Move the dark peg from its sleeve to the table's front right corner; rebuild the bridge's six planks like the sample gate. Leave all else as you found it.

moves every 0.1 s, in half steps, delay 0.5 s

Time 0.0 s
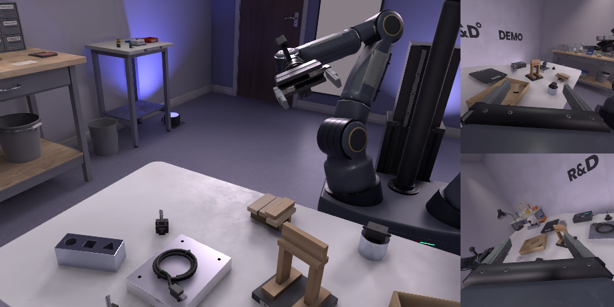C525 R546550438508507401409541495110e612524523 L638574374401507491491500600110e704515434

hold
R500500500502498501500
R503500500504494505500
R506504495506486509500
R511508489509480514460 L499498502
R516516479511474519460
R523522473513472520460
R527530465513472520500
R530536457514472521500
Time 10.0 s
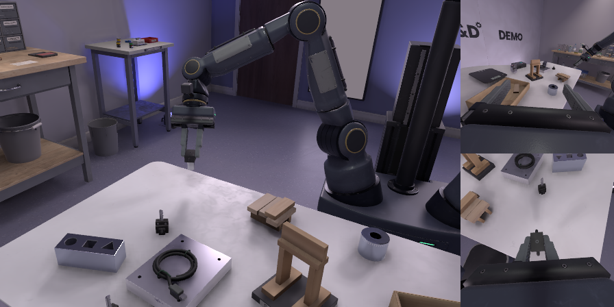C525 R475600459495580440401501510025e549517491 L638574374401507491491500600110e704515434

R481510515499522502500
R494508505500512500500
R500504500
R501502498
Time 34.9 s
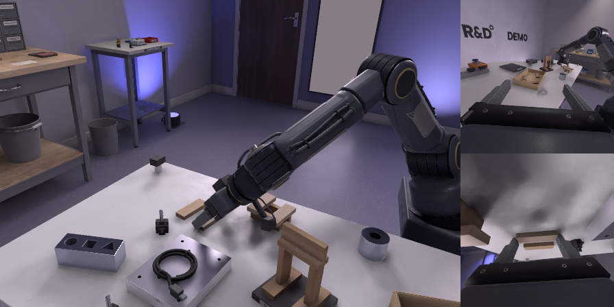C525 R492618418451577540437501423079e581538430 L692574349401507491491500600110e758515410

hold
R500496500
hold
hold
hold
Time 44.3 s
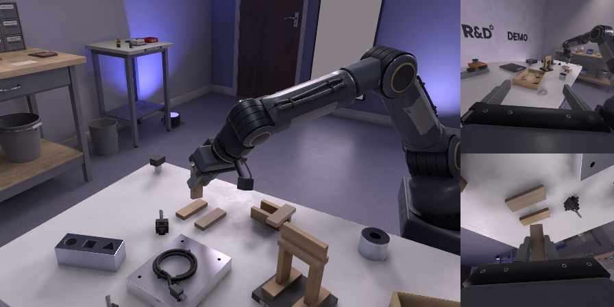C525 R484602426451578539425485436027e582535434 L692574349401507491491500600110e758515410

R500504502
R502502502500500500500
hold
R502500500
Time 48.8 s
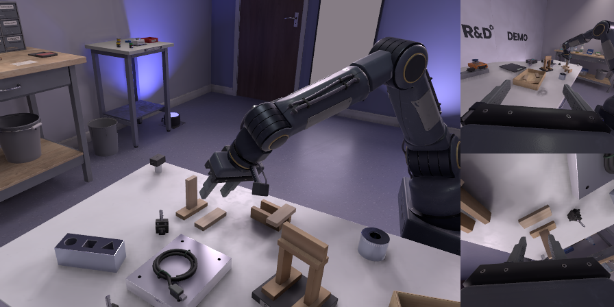C525 R495605421457585530418476449045e587531435 L692574349401507491491500600110e758515410

R549494497468522496500
R549494497466522496500
R547496496468522496500
R547496498468522496500
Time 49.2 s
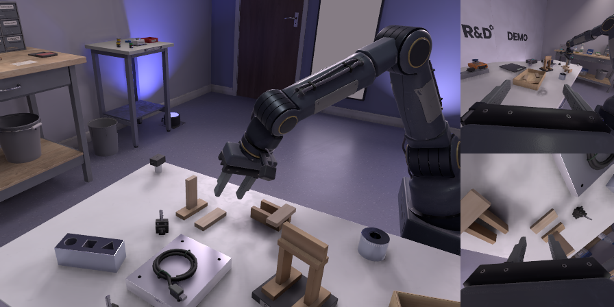C525 R503605421463592516410469470045e591525442 L692574349401507491491500600110e758515409

R547496498468522496500
R547496498468524496500
R545496496468524496500
R541496497468522498500
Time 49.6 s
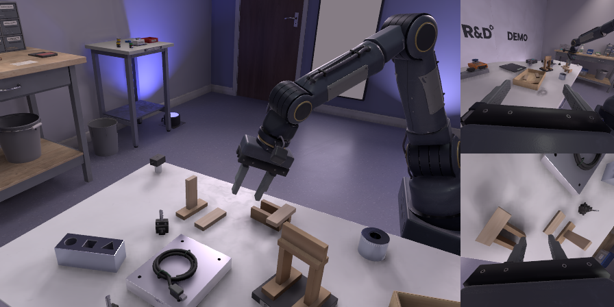C525 R514604420466594499406466494045e597520451 L692574349401507491491500600110e758515409

R537496497468522498500
R535496498468522496500
R531496498468522496500
R527498499468522496500
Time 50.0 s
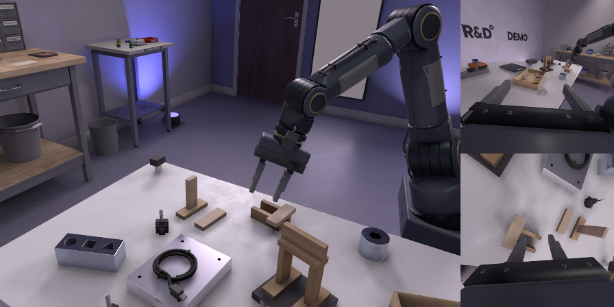C525 R523604419467593483406470518045e604516461 L692574349401507491491500600110e758515409

R523498498468522496500
R517498497470522497500
R511498496470520499500
R507502497474518499500
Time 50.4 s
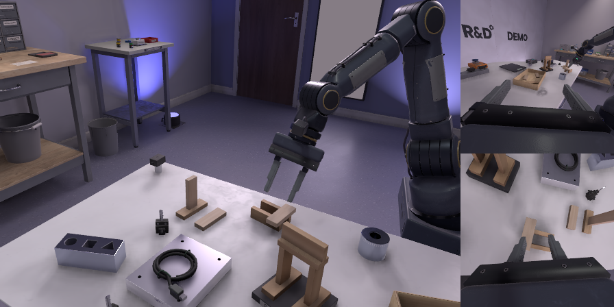C525 R531603418465588467410479539045e611515471 L692574349401507491491500600110e758515409

R502506498482512499500
R500506498492506499500
hold
R500502498
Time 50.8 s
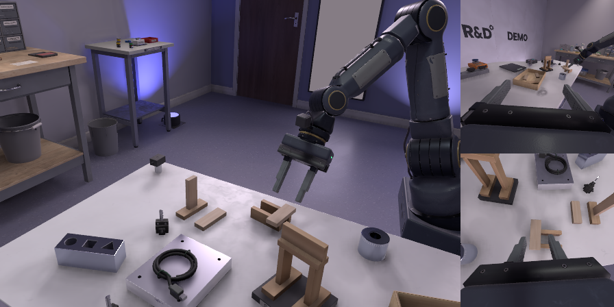C525 R535603417460579454418492557045e615514477 L692574349401507491491500600110e758515409

hold
hold
R502500502498500500500
hold
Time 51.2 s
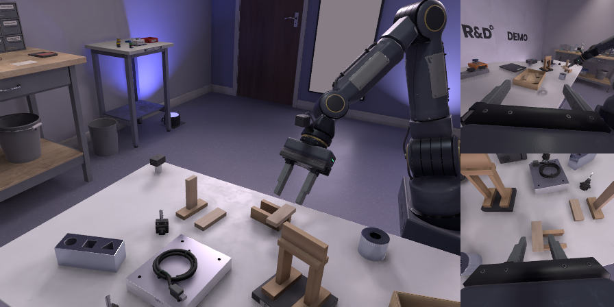C525 R535604417457574449423499564045e616515479 L692574349401507491491500600110e758515409

hold
R498504498
R497510495
R493520493
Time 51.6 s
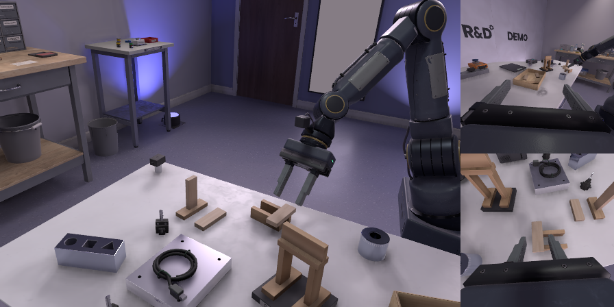C525 R535604416457574449423499563045e615515478 L692574349401507491491500600110e758515409

R491526492502502500500
R492526490
R493522493500500500476
R497514495
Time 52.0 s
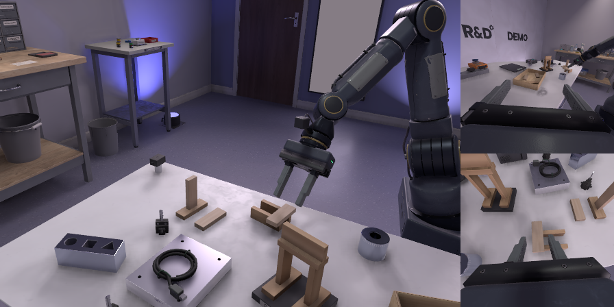C525 R535605416457574448423500564045e615515478 L692574349401507491491500600110e758515409

R498506500
R500502500
hold
hold
